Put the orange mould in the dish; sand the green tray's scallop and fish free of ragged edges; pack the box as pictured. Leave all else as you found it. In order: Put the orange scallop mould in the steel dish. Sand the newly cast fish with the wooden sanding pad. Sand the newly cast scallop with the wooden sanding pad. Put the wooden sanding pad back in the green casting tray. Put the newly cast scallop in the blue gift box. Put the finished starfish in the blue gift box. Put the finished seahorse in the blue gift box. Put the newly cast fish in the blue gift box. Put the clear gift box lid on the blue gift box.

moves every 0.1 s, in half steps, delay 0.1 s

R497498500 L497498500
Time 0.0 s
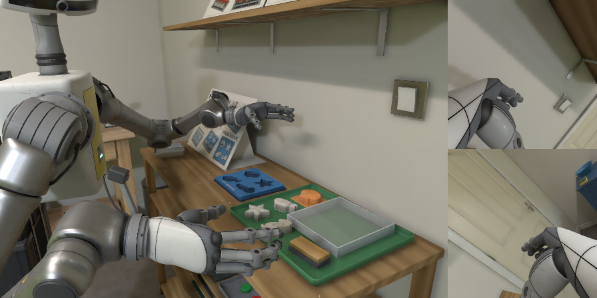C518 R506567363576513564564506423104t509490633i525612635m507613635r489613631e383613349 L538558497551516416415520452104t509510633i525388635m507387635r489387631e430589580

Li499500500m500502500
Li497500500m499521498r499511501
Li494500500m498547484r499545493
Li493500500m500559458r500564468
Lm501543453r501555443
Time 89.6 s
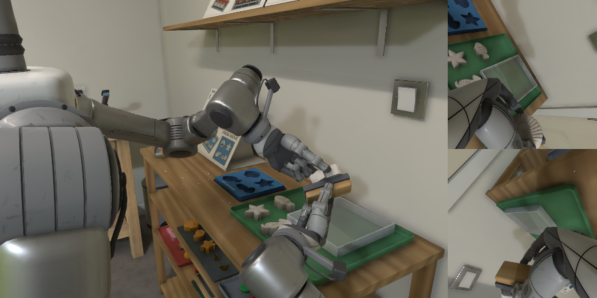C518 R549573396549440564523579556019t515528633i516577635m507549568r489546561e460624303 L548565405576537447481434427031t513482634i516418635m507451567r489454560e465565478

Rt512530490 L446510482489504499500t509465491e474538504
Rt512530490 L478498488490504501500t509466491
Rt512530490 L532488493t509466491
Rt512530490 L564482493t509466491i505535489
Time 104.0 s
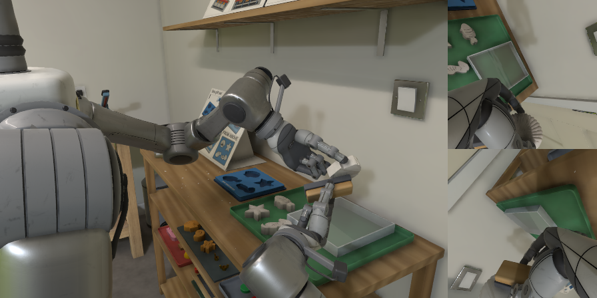C518 R549573396549441564523579556020t515527634i516577635m507549568r489546561e460624304 L555560402575525439476424440031t513482634i517418635m507451567r489454560e466568476

L431514501500502500500
L436514501
L483504499500502503500
L533492497e518490487
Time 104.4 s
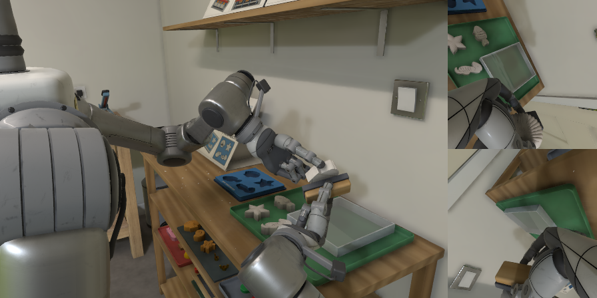C518 R549573396549441564523579556020t515527634i516577635m507549568r489546561e460624303 L545563402574525438476424440031t513482634i517418635m507451567r489454560e461571479

L561482496e531484478
L555482496
L507494499
L455508500500502500500
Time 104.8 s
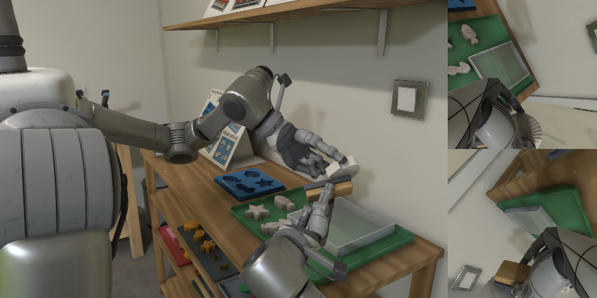C518 R549573396549441564523579556020t515527634i516577635m507549568r489546561e460625304 L555560402574526438477424440031t513482634i517418635m507451567r489454560e466568476

L428516501
L433516501500502500500
L482504498
L534490496
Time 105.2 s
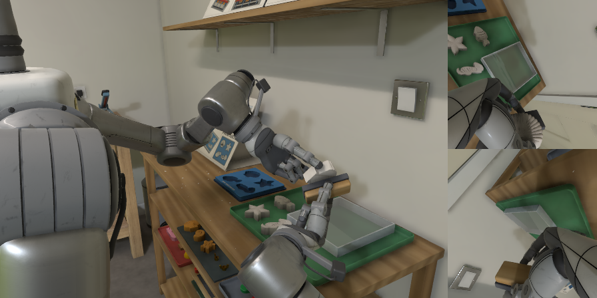C518 R549573396549441564523579556020t515527634i516577635m507549568r489546561e460624303 L544563402573526437475424440031t513482634i517418635m507451567r489454560e461571479

L563482495
L557484494
L506494497500500500500e505502493
L453508502500502500500t507466491
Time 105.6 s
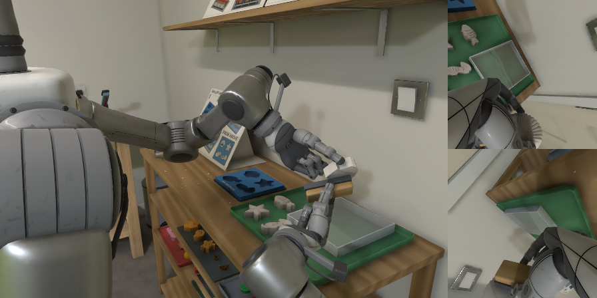C518 R549573396549441564523579556020t515527634i516577635m507549568r489546561e460624304 L554560401572527437476424440031t513482634i518418635m507451567r489454560e466568476

L426516502
L432518502500502503500t508466491
L480504499t508466491
L533492497t508466491
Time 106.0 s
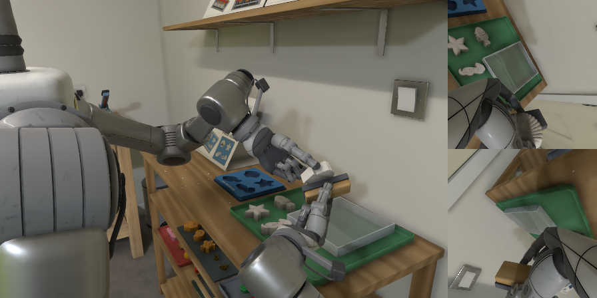C518 R549573396549441564523579556020t515527634i516577635m507549568r489546561e460624303 L543563402571528436476424440031t513482634i517418635m507451567r489454560e461570479

L561482493t508466491
L557484494t508466491
L506496497t508466491
L452510503500502500500t508466491e475522511
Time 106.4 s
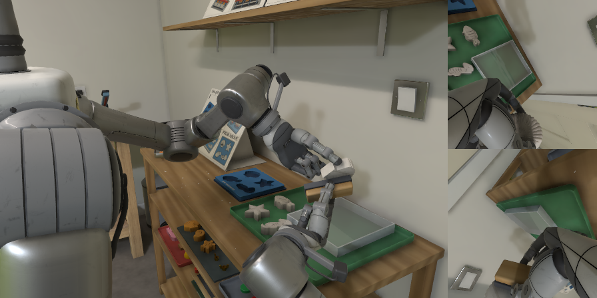C518 R549573396549441564523579556020t515527634i516577635m507549568r489546561e460624304 L552561401571529436476424440031t513482634i518418635m507451567r489454560e465567477

L425518503t508466491
L432518502500502500500t508466491
L480506499t509466491
L533490497t509466491
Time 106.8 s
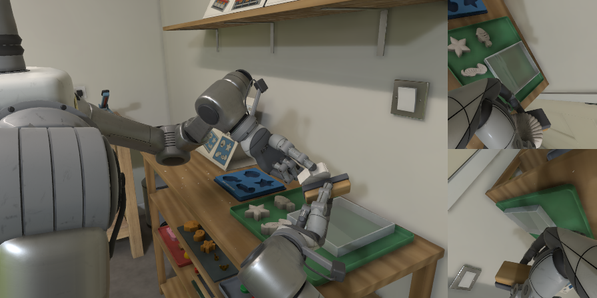C518 R549573396549441564523579556020t515527634i516577635m507549568r489546561e460624303 L541564402570529435476424440031t513482634i517418635m507451567r489454560e460571480

L560482495t509466491
L557484494t509466491
L507496499500502500500t509465491
L453510502t509465491
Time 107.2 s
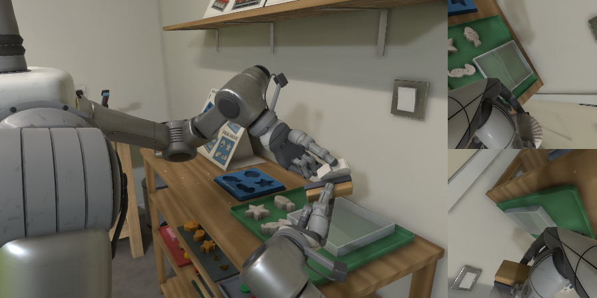C518 R549573396549441564523579556020t515527634i516577635m507549568r489546561e460624304 L551561401569530434476424440031t513482634i517418635m507451567r489454560e464567478

L425518503500502500500t509465491
L433520504500502503500t509465491e465528515
L482506500t509465491
L533492497t509465491
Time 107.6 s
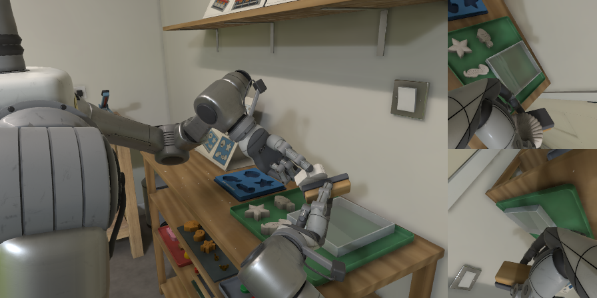C518 R549573396549441564523579556020t515527634i516577635m507549568r489546561e460624303 L540564402568531434476424440031t513482634i517418635m507451567r489454560e459571481

L561482496t509465491
L557484494t509465491
L509496498t509465491
L455512503500502500500t509465491
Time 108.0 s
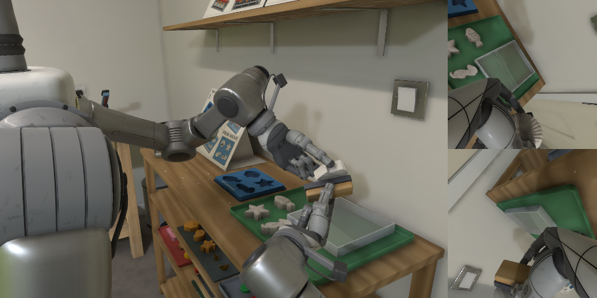C518 R549573396549441564523579556020t515527634i516577635m507549568r489546561e460624303 L550562402568531434476424440031t513482634i517418635m507451567r489454560e464567478

L426520505t510465491
L433518504500502500500t510465491
L482506500t510465491
L536492498500502503500t510465491e518494487
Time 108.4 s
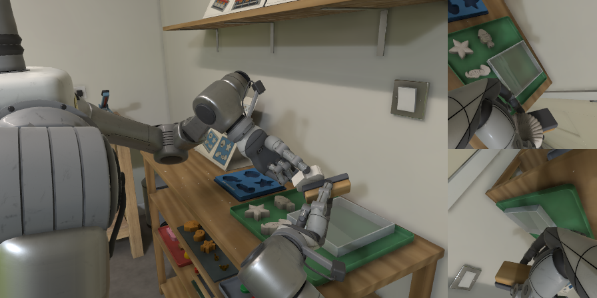C518 R549573396549441564523579556020t515527634i516577635m507549568r489546561e460624303 L539565403567531433475424440031t513482634i517418635m507451567r489454560e458570482

L563482495t510465491
L557482494t510465491
L510494496t510465491
L466504504t510465491
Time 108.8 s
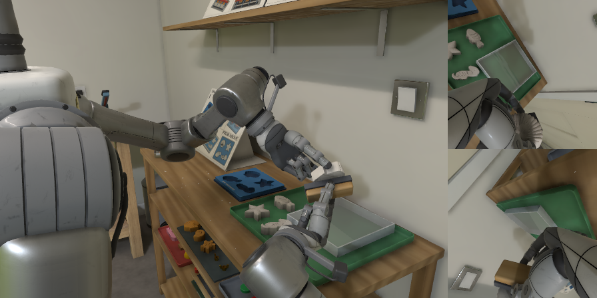C518 R550573396549441564523579556020t515527634i516577635m507549568r489546561e460624303 L549563402566533433476424440031t513482634i517418635m507451567r489454560e463567479

L470496511t510465491
L502480517501498499500t510465491
L535470512506496497500t510465491
L555470501510492496500t510465491
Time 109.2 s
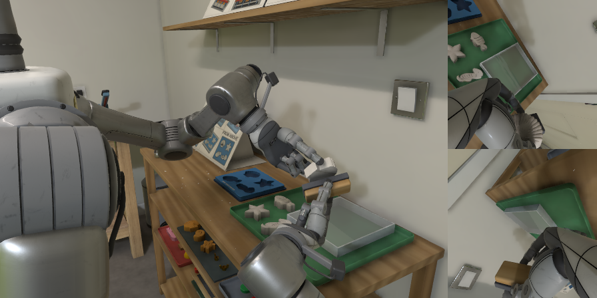C518 R549573396549440564523579556020t515527634i516577635m507549568r489546561e460624304 L548560405568533434476425438031t513482634i517418635m507451567r489454560e463565480

L567468491513488496500t511465491
L571464490516486497500t511465491
L561468490514488495500t511465491e549458461
L544476492512490495500t511465491
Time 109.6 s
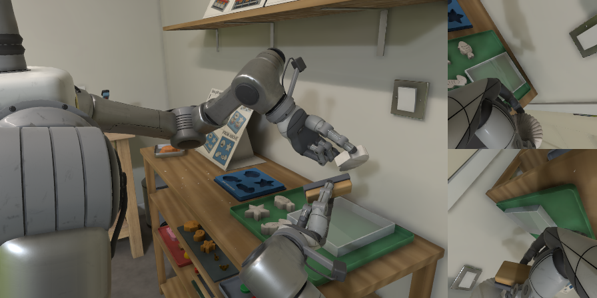C518 R549573396549440564523579556020t515527634i516577635m507549568r489546561e460624304 L563554403574537443480432429031t513482634i517418635m507451567r489454560e474555473

L521486497t511465491
Lt511465491
L497498503t511465491
Lt511465491
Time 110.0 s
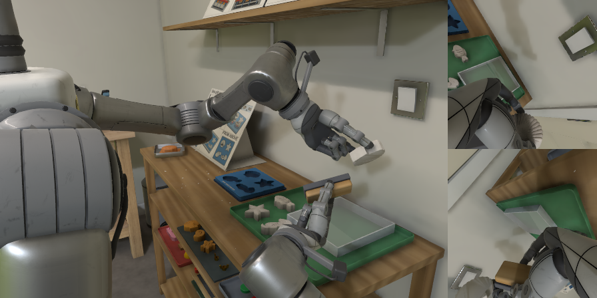C518 R549573396549440564523579556020t515527634i516577635m507549568r489546561e460625304 L566552403575538446481434427031t513482634i517418635m507451567r489454560e476553471

Lt511465491
Lt511465491
L497498500t511465491
R497498500 Lt511465491
L497498500t511465491
Lt511465491
Lt511465491
R497498500 Lt512465491
R497502500496498496500e519496480 L492502512503500500500t512465491
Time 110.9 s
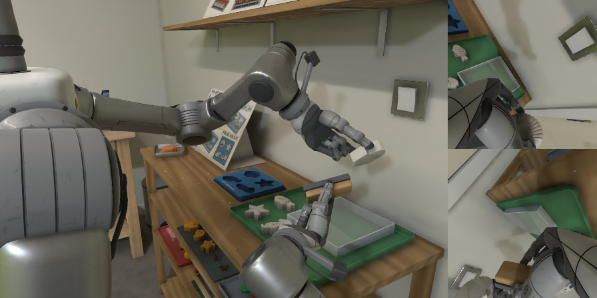C518 R549573396549440564523579556020t515527634i516577635m507549568r489546561e460624304 L567553403575538446481434427031t513482634i517418635m507451567r489454560e476553471

R497506503489494485500e542488451 L481514533508498503500t512465491
R497510506481490476500 L469526558512498505500t512465491
R498512507480490472500 L459534574517498507500t512465491
R497512508479488471500 L454540587518496508500t512465491e450508556
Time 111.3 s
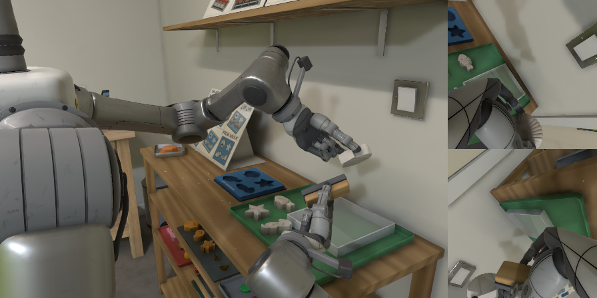C518 R549575397537442573532581549020t515527634i516577635m507549568r489546561e469621292 L561558414575545451484440421031t513482634i517418635m507451567r489454560e470553479

R495512507478488469500 L453542591519496509500t512465491e446510554
R497512506477488472500 L454542590521496508500t512465491i503534489
R497512506477488472500 L454542587521496508500t512465491
R497512508479488471500 L453542588519496509500t512465491
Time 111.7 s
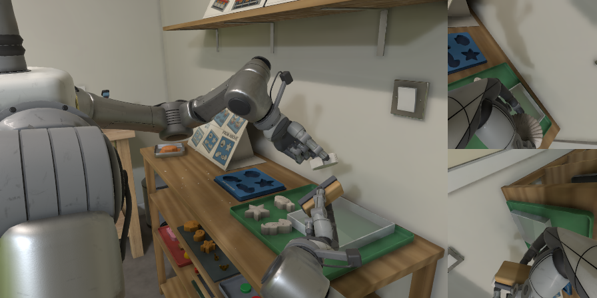C518 R548578399518449584545580539020t515527634i516577635m507549568r489546561e482615281 L552568434573555460489452413031t513482634i515418635m507451567r489454560e458555491

R497510508479488471500 L454542590519496509500t512465491i505533490
R495510507479488471500 L454542590521496508500t512465491e437500543
R495510507478488469500 L453542588521496508500t512465491e437504538
R495510507476488470500 L454542587519496509500t512465491i505534490
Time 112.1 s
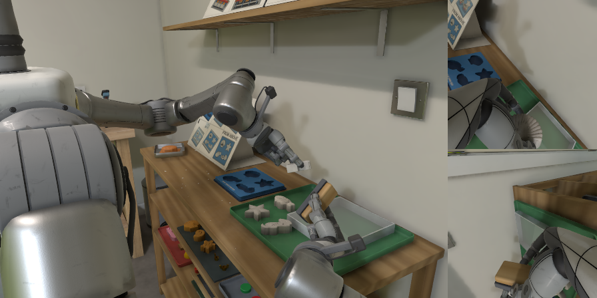C518 R547582401500461592560574531020t515527634i516577635m507549568r489546561e494608273 L543578453570565471494465407031t513482634i515418635m507451567r489454560e444555500

R497508508477488472500 L454544587519496509500t512465491
R497508508479488471500 L456542588521496508500t512465491
R497510508479488471500 L453542588521496508500t511465491
R497510508479488471500 L454542587521496508500t511465491
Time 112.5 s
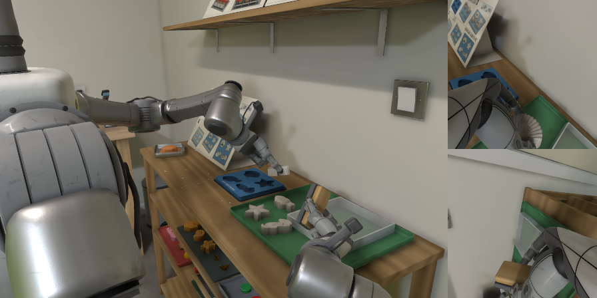C518 R546585403485478596572564526020t515527634i516577635m507549568r489546561e504600270 L533588473567573483499479402031t513482634i515418635m507451567r489454560e431553507

R495508510479488471500 L453544588521494508500t511465491
R494508508477490472500 L454542587519496507500t511465491
R494508508477490472500 L456542586518496508500t511465491
R495506510479488471500t505531489 L461536573517496507500t511465491
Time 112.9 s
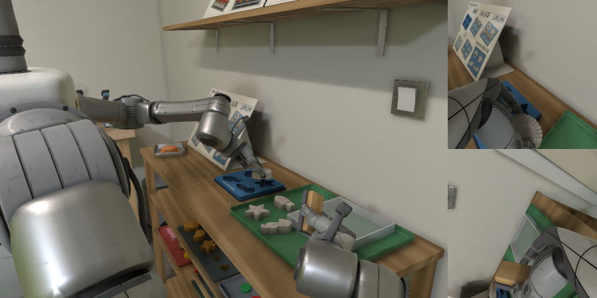C518 R545588405475498597583552523020t515527634i516577635m507549568r489546561e512594269 L524598492563578496502493400031t513482634i515418635m507451567r489454560e418551511

R495508510478488469500 L470526554512496505500t511465491
R497508508479488471500 L481514533508498503500t511465491
R494508508477488472500t505531489 L491506514t511465491
R494508508477488472500t505531489 L497500503t510465491
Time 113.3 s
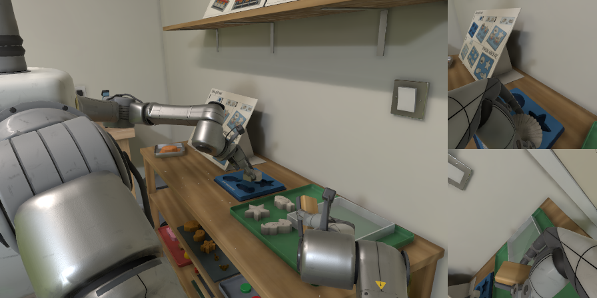C518 R544591407468520593590536523020t515527634i516577635m507549568r489546561e520588271 L520602500561579502504499400031t513482634i515418635m507451567r489454560e413551512

R492508510479488471500t505531489 Lt510465491
R494508511479488471500t505531489 Lt510465491
R494508511476488470500t505531489 Lt510465491
R492508510476488470500t505531489 Lt510465491
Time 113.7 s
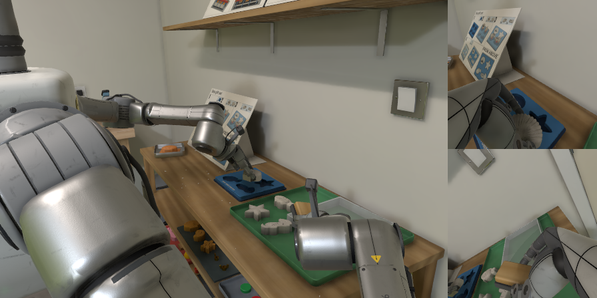C518 R543594409467541585594520527020t515527634i516577635m507549568r489546561e527583274 L520602500561579502504499400031t513482634i515418635m507451567r489454560e413551512

R492508510479488471500t505531489 Lt510465491
R491508511479488471500t504531489 Lt510465491
R491508511479490471500t504531489 Lt510465491
R491510511477490472500t504531489 Lt510465491
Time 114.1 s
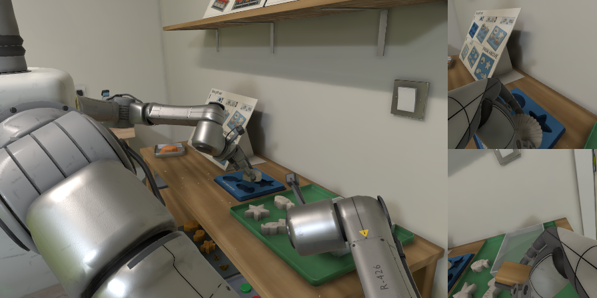C518 R542597411472561574594504533020t515527634i516577635m507549568r489546561e533580279 L520602500561579502504499400031t513482634i515418635m507451567r489454560e413551512

R491510511477488472500t504531489 Lt510465491
R491514511480488472500t504531489 Lt509465491
R492524510483492478500t504531489 Lt509465491
R494534505489494485500t504531489 Lt509465491i506534490
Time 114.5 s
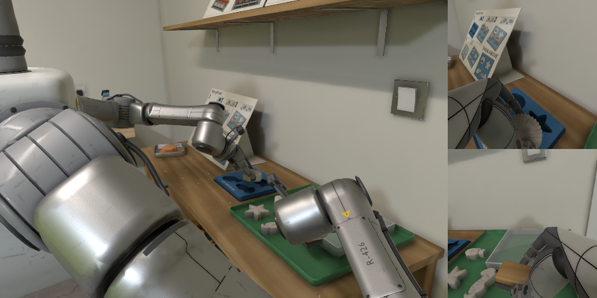C518 R540602413479576562591492540020t515527634i516577635m507549568r489546561e537578285 L520602500561579502504499400031t513482634i515418635m507451567r489454560e413551512

R497538503495496491500t504531489 Lt509465491
R499538499t504531489 Lt509465491
R497536497t504531489 Lt509465491
R497526497t502516496i502483496 Lt509465491
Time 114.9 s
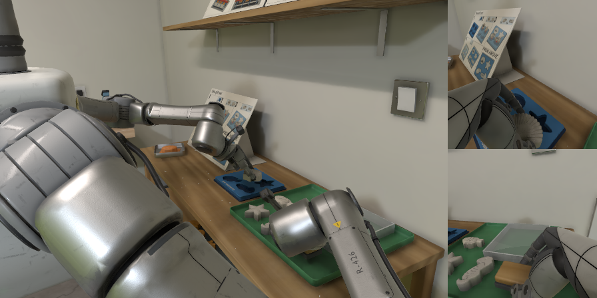C518 R540611413481578560590489542020t515527634i516577635m507549568r489546561e535581285 L520602500561579502504499400031t513482634i517418635m507451567r489454560e413551512

R497512500t500501500i500499500 Lt509465491i503535489
Rt500499500i500501500 Lt509465491
Lt509465491
Rt500500499i500501500 Lt509465491i506534490
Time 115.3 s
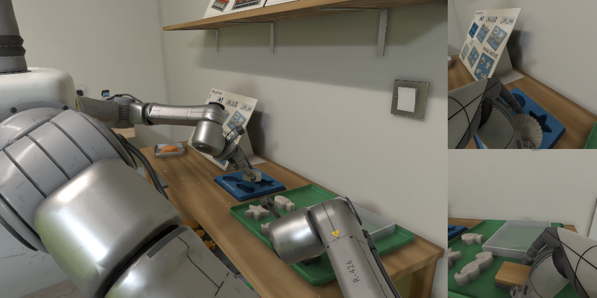C518 R540612413481578560590490542023t514525634i516579635m507549568r489546561e534582285 L520602500561579502504499400031t513482634i515419635m507451567r489454560e413551512

Lt509465491
Rt499496500i500504500m500500501 Lt509465491
Rt499492500i501507500m500499506r500498505 Lt509465491
Rm500498508r500499506 Lt509465491
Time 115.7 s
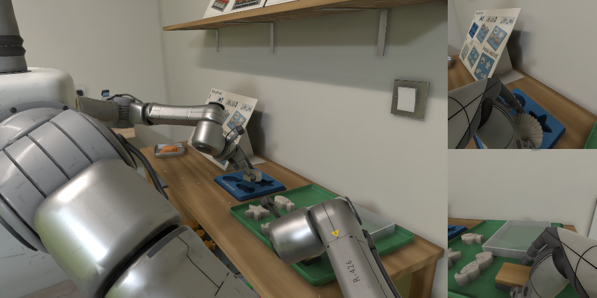C518 R540612413481578560590490542028t514521634i516583635m507548569r489546561e534582285 L520602500561579502504499400031t513482634i517418635m507451567r489454560e413551512

R499498499t499496500i500502500m500498508r500499506 Lt509465491
Rt500500501i500498500m500500506r500499506 Lt509465491
Rm500500504 Lt509465491
Rt500501500m500500503r500499504 Lt509465491
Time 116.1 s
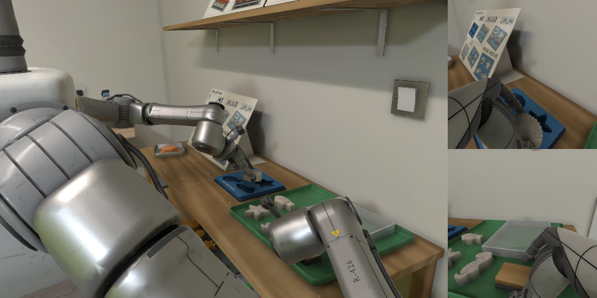C518 R540612413481578560590489542032t513518634i516584635m507547578r489544570e534582285 L520602500561579502504499400031t513482634i517418635m507451567r489454560e413551512

Rm500500502 Lt509465491
Lt509465491
Lt509465491
Lt509465491
Lt509465491
L500498497t509465491
Lt509465491
Lt510465491
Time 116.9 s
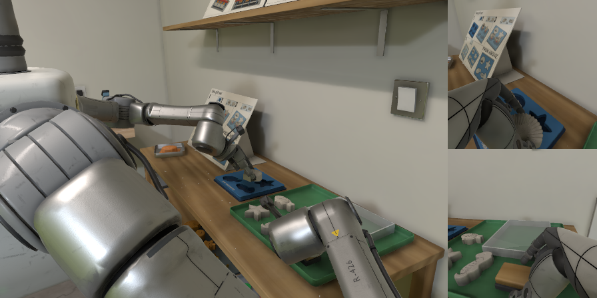C518 R540612413481578560590490542031t513518634i516583636m507547580r489544571e534582285 L520602500561579502504499400031t513482634i517418635m507451567r489454560e414551512

Lt510465491
R499494499 Lt510465491
R500476497 Lt510465491
R503458497 Lt510465491
R514448495500500503500 Lt510465491
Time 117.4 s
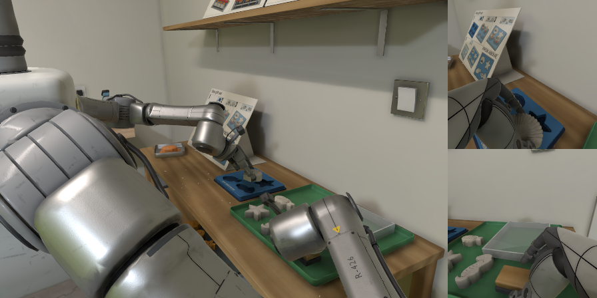C518 R541608413481578560590489542031t513518634i516583636m507547580r489544571e536580285 L520602500561579502504499400031t513482634i517418635m507451567r489454560e414551512

R530448492503502506500 Lt510465491
R556450484507502510500 Lt510465491
R575456478511500515500 Lt510465491
R583460476511500515500 Lt510465491
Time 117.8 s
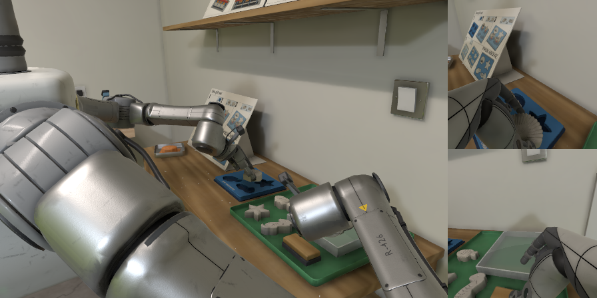C518 R551598411476574563591494541031t513518634i516583636m507547580r489544571e540569281 L520602500561579502504499400031t513482634i517418635m507451567r489454560e413551512

R581462476511502515500 Lt510465491
R565468482509502510500 Lt510465491
R545478487507502507500 Lt510465491
R522490491 Lt511465491
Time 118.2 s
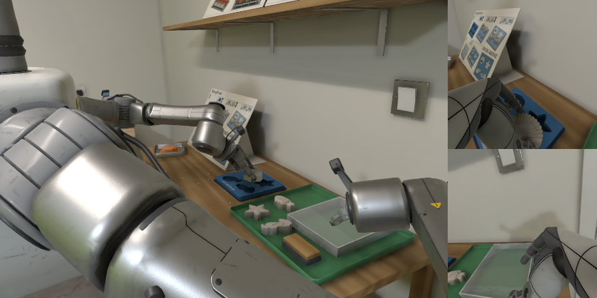C518 R565591407471568568592500540031t513518634i516583636m507547580r489544572e542560277 L520602500561579502504499400031t513482634i517418635m507451567r489454560e413551512

Lt511465491
R497498500 Lt511465491
Lt511465491
Lt511465491
Lt511465491
Lt511465491 B500503498
